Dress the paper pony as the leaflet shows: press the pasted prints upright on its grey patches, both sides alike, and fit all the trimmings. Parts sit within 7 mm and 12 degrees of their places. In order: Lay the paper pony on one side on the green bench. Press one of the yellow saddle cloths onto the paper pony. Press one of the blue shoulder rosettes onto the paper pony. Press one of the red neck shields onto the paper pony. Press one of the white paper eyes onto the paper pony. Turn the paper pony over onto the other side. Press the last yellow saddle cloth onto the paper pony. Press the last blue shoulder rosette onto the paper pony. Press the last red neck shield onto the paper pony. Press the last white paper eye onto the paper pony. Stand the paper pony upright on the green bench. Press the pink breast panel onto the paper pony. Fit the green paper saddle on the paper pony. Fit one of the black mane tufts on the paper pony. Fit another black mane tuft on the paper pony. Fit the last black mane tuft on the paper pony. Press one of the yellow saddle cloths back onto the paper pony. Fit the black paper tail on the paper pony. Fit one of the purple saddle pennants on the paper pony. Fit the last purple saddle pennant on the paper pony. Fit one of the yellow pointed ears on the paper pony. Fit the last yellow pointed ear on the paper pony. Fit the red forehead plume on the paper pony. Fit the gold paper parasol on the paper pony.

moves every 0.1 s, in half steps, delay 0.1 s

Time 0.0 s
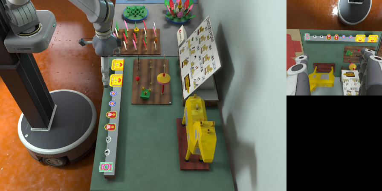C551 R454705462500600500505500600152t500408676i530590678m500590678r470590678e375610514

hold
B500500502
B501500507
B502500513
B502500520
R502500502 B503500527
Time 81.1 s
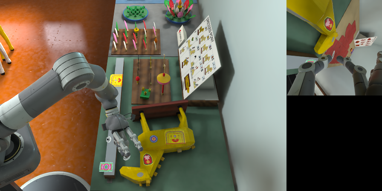C551 R471775396525562426541424450013t500481677i530625656m500517678r470625657e438647399

R541498474506534508500
R541504470508534508500t500500499e524526461
R540508468508534508500e526532461
R536514466508534508500t500499499
R534520465508534508500
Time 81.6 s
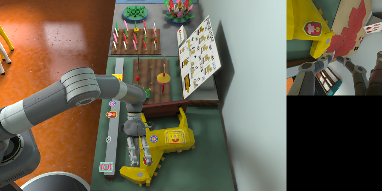C551 R481776388495568427528430434013t500481676i530625656m500517678r470625657e444653389

R532524463506532508500
R526526467506528508500
R519524471506524506500
R515518477506518504500
R511514482504512502500
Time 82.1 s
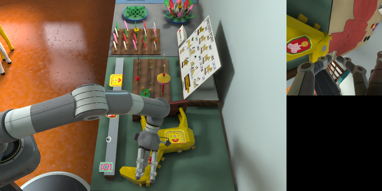C551 R488782380470570435513436424014t500480676i530625656m500517678r470625657e450665382

R504508492
R502502498500502500500t500501500
hold
hold
hold
R498502502m500499500
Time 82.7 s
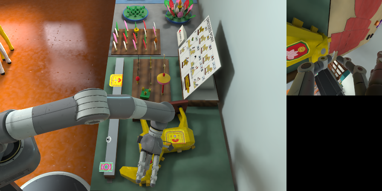C551 R489783378467571438510437423013t500481676i530625656m500517678r470625657e451668381

R498514502i500499501m500498499
R496526504t500503499i500496503m500494498r500496503e506520496
R496528504t500506498i500493506m500490496r500493506
R498522502502500500500t500507498i500493506m500490497r500493506
R500512504510500500500t500506498i500492506r500492506
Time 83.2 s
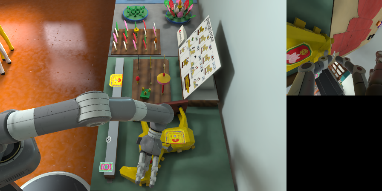C551 R488788379467571437510437423005t500483675i530621659m500512676r470621660e452671381

R500504504518502501500t500504499i500492506m500495499r500492506
R500500500524502501500t500504499i500492506r500492506
R500500502530500501500i500492505m500496499r500492505
R500502502532500499500i500492505r500492505
R500500500532502499500t500503500i500492505m500498500r500492505
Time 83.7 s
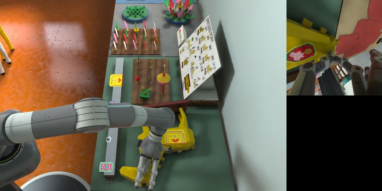C551 R488790380465580451511451413000t500487674i530610668m500507675r470610669e451669371

R500500498532502501500t500501500i500492505m500499500r500492505e487494427
R500502498534500502500i500496502m500501500r500496502
R500504498534500502500i500502498m500501501r500502498
R500502498532502501500t500500501i500508495m500502501r500508495
R498504498532502501500i500511494m500502501r500511493
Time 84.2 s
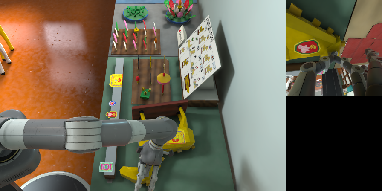C551 R488791380465591477511480403000t500487675i530601673m500508676r470601673e448667353

R498504498532502501500t500499501i500511494m500503501r500511493
R500502498530502501500t500497501i500515488m500504501r500515489
R500504500526500501500t500496501i500510492r500513491
R500504502520500501500t500496501i500508493r500510492e488520459
R500502500i500508493
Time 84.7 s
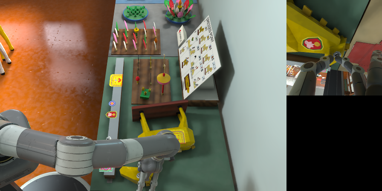C551 R488791381463593503511507401003t500486676i530618663m500512678r470620661e444670338

Rt500499500i500505496
Ri500504497m500501501
R500500500502500500500t500501500i500501499
R500500500508500500500
R498500500514500501500
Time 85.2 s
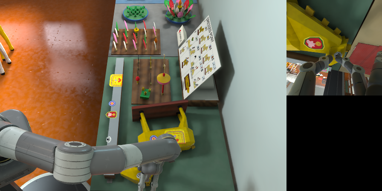C551 R488791381463593507510512401006t500484676i530624657m500513678r470625657e443672335

R498502502518500501500
R498504502518500501500i500502498
R500506500516502501500
R500508502514502501500
R500508502508500500500m500501501
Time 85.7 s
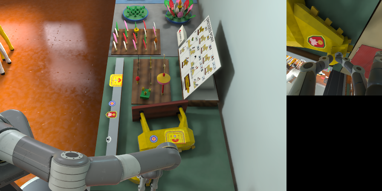C551 R488791381462590520510526404005t500485676i530623659m500513678r470625657e440675328

hold
Rm500503502
Ri500503497
Rm500504502
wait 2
Rm500505503
hold
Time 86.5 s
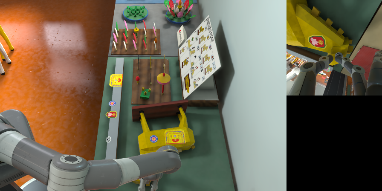C551 R488791381462590523510529405004t500485676i530622659m500512677r470625657e440676327

hold
R498488502m500505503
R498470502
R498456502m500501501e490476496
R498456500m500498499
R500464500m500497498
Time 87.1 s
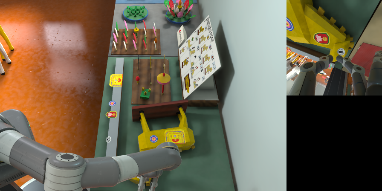C551 R488785381463590523510529405008t500485676i530622659m500516680r470625657e438672326

R502474500
R500486500
hold
hold
hold
hold
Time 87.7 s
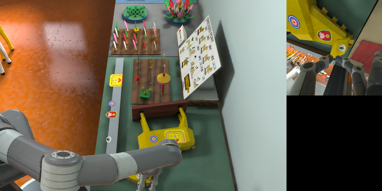C551 R488780381462590524510529405006t500485676i530622659m500513678r470625657e437669326

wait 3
Rt500496501i500502498m500504501r500498501
Rt500481506i500497503m500521506r500491508
Rt500455508i500486510m500536507r500481513
Rt500441504i500477515m500556502r500477515
Rt500444497i500478513m500558495r500475514
Rt500461493i500483509m500541493r500483509
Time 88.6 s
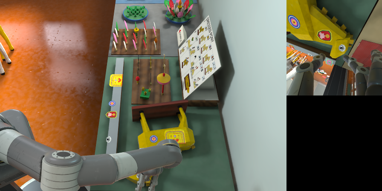C551 R488780381462590524510529405077t500449685i530610669m500549685r470608669e437669326

Rt500477492i500489505m500521494
Rt500488494
hold
R509498512498500496500t500505498i500490500m500493499r500491500
R526496535497502488500t500511499i500487500m500488500r500488500
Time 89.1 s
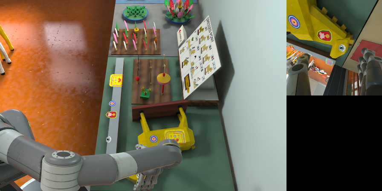C551 R488780381462590524510529405152t500409677i530591678m500590678r470591678e437669326

R543492558495502480500t500511500i500489500m500489500r500489500e509490522
R555488573495502472500t500502501i500501500m500500501r500501500
R562486579493504468500t500510502i500496501m500496501r500496501
R564484581493504468500t500501500i500498500m500498500r500498500
R564490583493504468500t500501499m500498499e518486551
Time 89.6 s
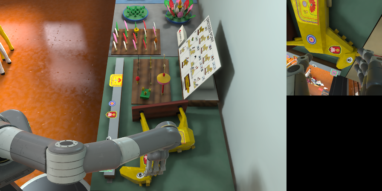C551 R500778396481596520513522403138t500419677i530581679m500580679r470581679e440665335

R564500581493504468500t500501500i500499500m500500499e520494553
R561508575495504470500t500514502i500493501m500494501r500494501e522498555
R553512566497504474500t500502500i500499500m500499500r500499500e520502553
R542516552497502480500t500508501i500495501m500495501r500495501e516506545
R530514535497502484500t500492498i500504499m500503499r500503499
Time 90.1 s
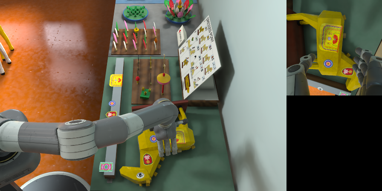C551 R517778417507599515515514402122t500429678i530573679m500574679r470574679e446664350

R519508521498502490500t500493498
R508504508
hold
R500500500500500498500
hold
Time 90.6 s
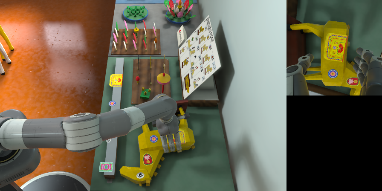C551 R522780423515598513515511402132t500421676i530577678m500576678r470577678e448665355

hold
R502522500
R506544504
R508554508
R510552508
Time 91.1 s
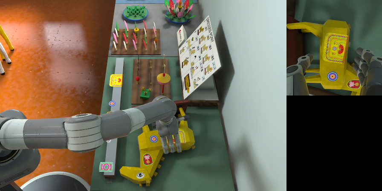C551 R522785423515598513515511402132t500421676i530577678m500577678r470577678e449668356

R508552506e514542509
R508550506
R506542504
R504530504
R502516504i500499500
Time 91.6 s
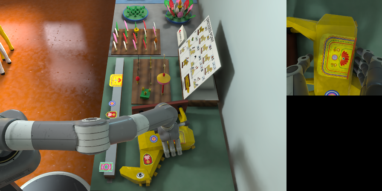C551 R525799425515598513515511402132t500421676i530578678m500577678r470577678e453678360

hold
R500500500
hold
Rt500504500i500499500m500496500r500496500
Rt500512500m500488500r500489500
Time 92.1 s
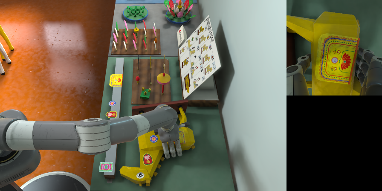C551 R525801426515598513515511402132t500421676i530578678m500577678r470577678e453679361

Rm500488500r500489500
Rt500509500m500488500r500489500
Rt500505500m500488500r500489500
Rt500504500m500495500r500490500
Rm500501500r500501500
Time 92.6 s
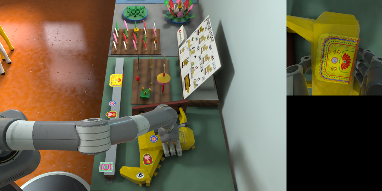C551 R525801425515598513515511402105t500433676i530578678m500561678r470561678e453679361

Rt500504501i500494501m500495500r500497500
Rt500515501i500488502m500489500r500491500
Rt500524501i500483503m500483500r500485500
Rm500485500
Rt500527499i500482501m500482499r500483499
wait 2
Ri500483502r500484500
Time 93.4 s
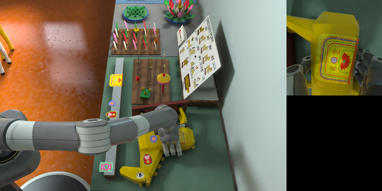C551 R525801425515598514515512402102t500434676i530575678m500559678r470559678e453679360

R500496502
R498486502498500500500
R498472500494500498500
R494456498484500497500
R490448494476500497500
R486438491470502497500e490444554
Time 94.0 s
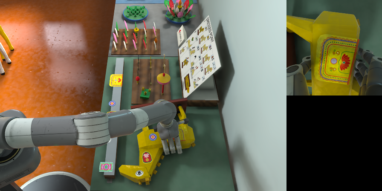C551 R524795425517598505515503401102t500434676i530575678m500559678r470559678e452674364

R486434489466502496500
R486436489464502496500
R484440491464502498500
R486440491464502498500
R486442489464500498500
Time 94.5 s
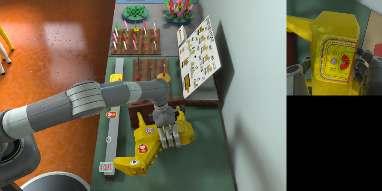C551 R521780421522594473513469406102t500434676i530574678m500559678r470559678e448660381

R486448489464502496500
R484454489464502496500
R484458489464502498500e489504560
R486462489464502498500e489510558
R486468489464502498500
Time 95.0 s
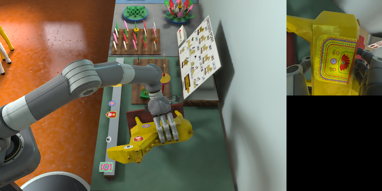C551 R517767418526577442509438422102t500433676i530574678m500559678r470559678e443656399

R484474489464502498500
R486478489464502498500
R487482487464502498500
R487486487464502498500
R485492487462502498500
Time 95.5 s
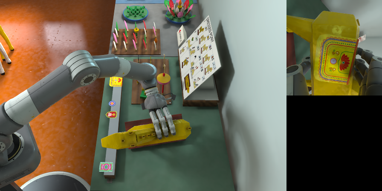C551 R514761414528552419506415447102t500433676i530574678m500558678r470558679e439661417

R487498487462502498500
R486502489464500498500
R488506489468500499500
R488508489472502499500i500485502m500485500r500487499
R490510490474502499500
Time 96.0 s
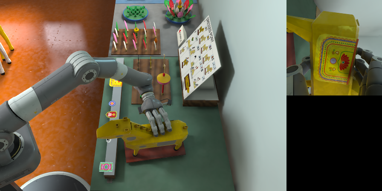C551 R510761411528522406502402478102t500432676i530573678m500558678r470558679e435675431

R490510492476500499500
R490510492478500499500
R492508492482500501500
R496510496488500501500
R498512496494500502500
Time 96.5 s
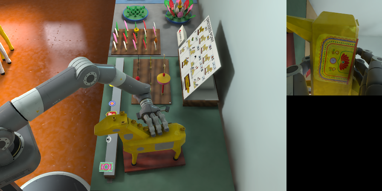C551 R508764408527502404499400498102t500432676i530573678m500558678r470558678e433689439

R498512498
R498510500
R498508500500500502500
hold
hold
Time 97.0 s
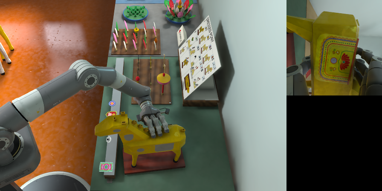C551 R508766408527500404500400500102t500433676i530574678m500559678r470559678e433694439

R500498500
hold
R500498500
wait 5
R500500500500500500500t500519501i500489502m500489500r500490500
Rt500506500i500497500m500497500r500497500
Rt500499500i500501500m500501500r500501500
Rt500498500i500502500m500502500r500502500
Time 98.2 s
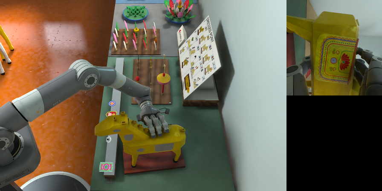C551 R508766408528500404500400500104t500432676i530575678m500559678r470559678e432694440

Rt500497500i500503500m500503500r500503500
Rt500496500i500504500m500505500r500505500
Rt500488500i500507501m500516500r500516500
Rt500488500i500511500m500518500r500518500
Rt500492500i500506500
Rt500496500i500501500
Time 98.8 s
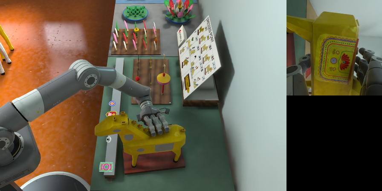C551 R508766408527500404500400500134t500420676i530586678m500577678r470577678e432694440

Ri500495500
Ri500494500
R498500506
R489504532
R481504559
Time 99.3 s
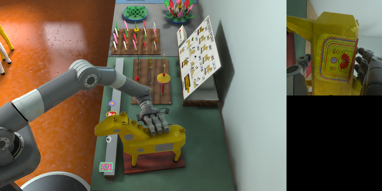C551 R508767409527500404500400500139t500417676i530581678m500580678r470580678e432694440

R476500581502500500500
R476492583508502502500
R487474559520504505500
R498462534530508505500
R505454516534508506500
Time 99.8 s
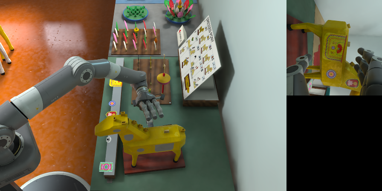C551 R503764428526511404502401489139t500417676i530580678m500580678r470580678e426695446

R506454510536508506500e522410459
R506452508538508506500
R506454506538508508500
R506454508536508508500
R506456506536508508500
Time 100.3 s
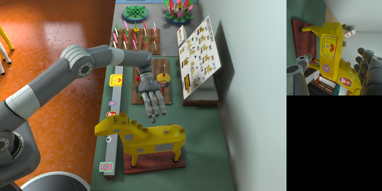C551 R504752431517544412506410457139t500417676i530581678m500580678r470580678e431672436

R506458502536508508500
R506460494536508506500
R505462488538506506500
R505466482538504506500
R505468474538504506500
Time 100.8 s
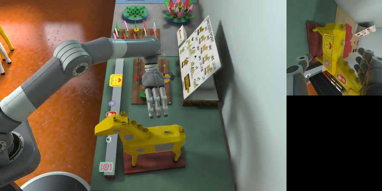C551 R505742431509572431508430429139t500417676i530581678m500580678r470580678e433653420

R506472466538502506500
R504474460538502504500e495442400
R504476456538502504500
R504478454538500504500
R504480454538500504500
